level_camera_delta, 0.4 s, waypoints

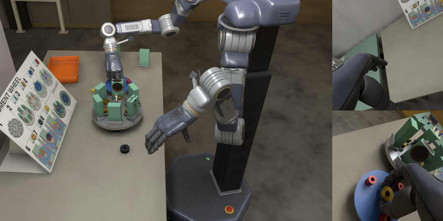R -192 931 1312, 0 100 0, 30 0 -95, 27, tips 15 25 124, 25 67 125, 6 68 125, -11 43 56, -22 42 51. L 33 713 704, 0 100 0, 98 0 22, 96, tips 15 12 123, 21 -106 124, 4 -106 125, -13 -107 122, -28 -104 102. Base. Camera 987, 2 64 77, 100 -4 0

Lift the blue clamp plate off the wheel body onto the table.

R501535500500500500485t503527491i497485495m499487495r500500500l500500500 L500500500 B500500500
